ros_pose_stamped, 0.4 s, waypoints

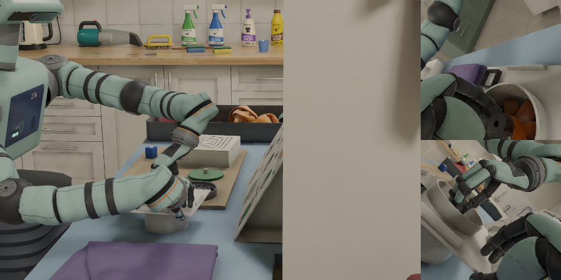R 595 -223 872, 4 49 -87, 7 87 50, 22, tips 13 22 104, 18 56 105, 3 57 105. L 533 -143 882, 0 0 -100, 57 82 0, 18, tips 13 -24 104, 18 -55 105, 3 -53 104. Base. Camera 953 -1605 1400, -20 95 -25, 98 20 -2
right_pose: {position: {x: 0.5949, y: -0.2234, z: 0.8723}, orientation: {x: 0.040, y: 0.966, z: 0.256, w: 0.011}}
right_gripper: {position: 0.0222}
right_thumb: {thumb_x: 0.0126, thumb_y: 0.0217, thumb_z: 0.1043}
right_index: {index_x: 0.0177, index_y: 0.0562, index_z: 0.1054}
right_middle: {middle_x: 0.0035, middle_y: 0.0568, middle_z: 0.1050}
left_pose: {position: {x: 0.5331, y: -0.1430, z: 0.8821}, orientation: {x: -0.297, y: -0.955, z: 0.001, w: 0.000}}
left_gripper: {position: 0.0180}
left_thumb: {thumb_x: 0.0132, thumb_y: -0.0237, thumb_z: 0.1044}
left_index: {index_x: 0.0182, index_y: -0.0552, index_z: 0.1051}
left_middle: {middle_x: 0.0031, middle_y: -0.0534, middle_z: 0.1045}
base: {forward: 0.0000, left: 0.0000, turn_left: 0.000}

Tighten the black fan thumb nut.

right_pose: {position: {x: 0.5950, y: -0.2231, z: 0.8723}, orientation: {x: 0.040, y: 0.966, z: 0.256, w: 0.011}}
right_gripper: {position: 0.0217}
right_thumb: {thumb_x: 0.0130, thumb_y: 0.0224, thumb_z: 0.1042}
right_index: {index_x: 0.0177, index_y: 0.0564, index_z: 0.1055}
left_pose: {position: {x: 0.5306, y: -0.1435, z: 0.8815}, orientation: {x: -0.141, y: -0.990, z: -0.003, w: -0.002}}
left_gripper: {position: 0.0231}
left_thumb: {thumb_x: 0.0133, thumb_y: -0.0206, thumb_z: 0.1045}
left_index: {index_x: 0.0184, index_y: -0.0585, index_z: 0.1052}
left_middle: {middle_x: 0.0028, middle_y: -0.0568, middle_z: 0.1044}
